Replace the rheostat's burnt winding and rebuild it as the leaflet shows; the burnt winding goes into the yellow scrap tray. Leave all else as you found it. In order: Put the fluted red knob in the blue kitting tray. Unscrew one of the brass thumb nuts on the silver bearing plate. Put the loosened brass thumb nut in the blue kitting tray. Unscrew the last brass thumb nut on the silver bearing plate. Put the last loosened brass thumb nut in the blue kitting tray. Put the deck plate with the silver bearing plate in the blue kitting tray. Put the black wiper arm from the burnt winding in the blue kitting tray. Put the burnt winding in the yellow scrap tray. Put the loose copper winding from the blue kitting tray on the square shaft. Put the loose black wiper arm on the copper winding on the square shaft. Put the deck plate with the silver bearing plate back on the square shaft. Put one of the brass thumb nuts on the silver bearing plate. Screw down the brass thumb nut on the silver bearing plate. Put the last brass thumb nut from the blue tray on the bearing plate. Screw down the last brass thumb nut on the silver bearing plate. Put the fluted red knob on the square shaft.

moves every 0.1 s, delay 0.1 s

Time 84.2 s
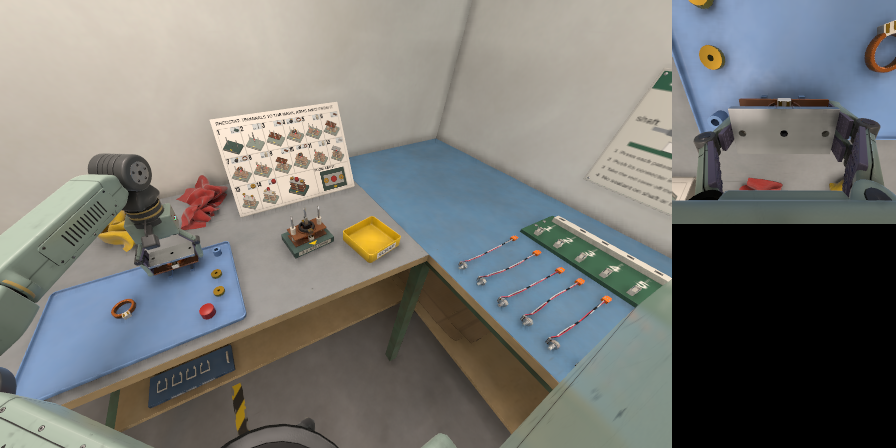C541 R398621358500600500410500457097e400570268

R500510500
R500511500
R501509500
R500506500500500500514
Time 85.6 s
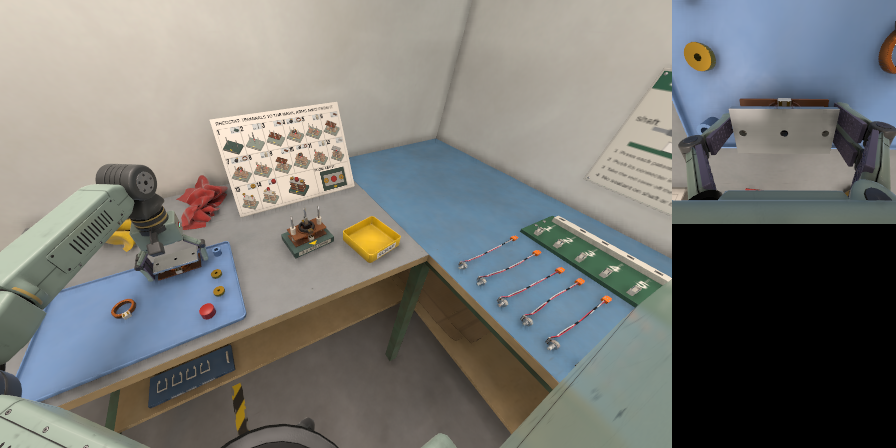C541 R398625358500600500410500457111e400572268

R504467501
R513465505
R525471508500499500493
R536476512500498500500
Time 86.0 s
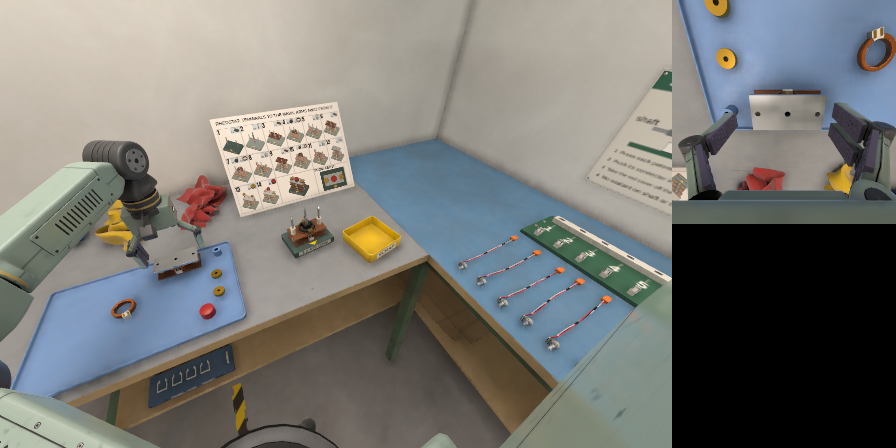C541 R400613359500600500410500457111e401566270

R544480514499498500483
R547481516500498500500
R549482517500498499485
R549482516500498499500
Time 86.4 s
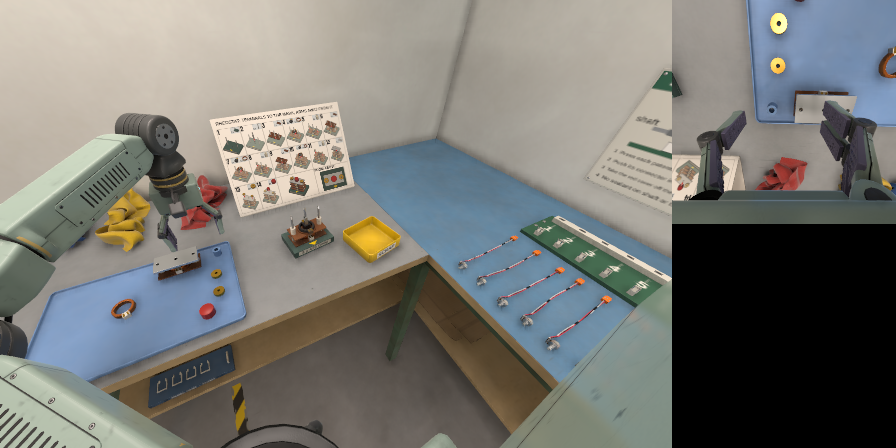C541 R417604364500600500411500455093e404560276

R548482516500498500482
R548482516500498500500
R548482516500499499486
R548484516500498499500
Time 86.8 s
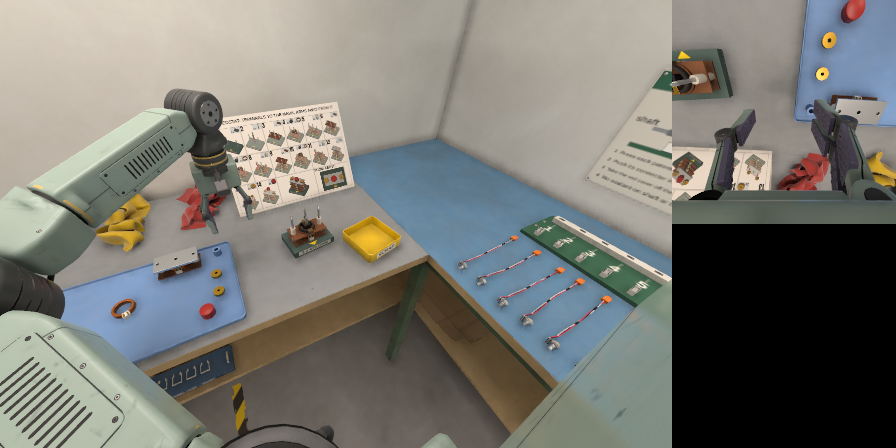C541 R438596371499600500412500452072e411555287

R549485516500498500482
R549487516500498500500
R549487517500498500483
R547489516
